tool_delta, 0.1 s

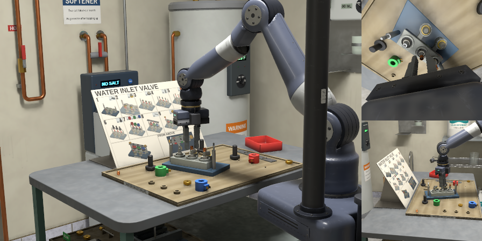R 28 407 1665, 0 100 0, 94 0 33, 23. Base. Camera 501, 0 19 98, 100 2 0

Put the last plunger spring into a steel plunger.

R500499495500500501500
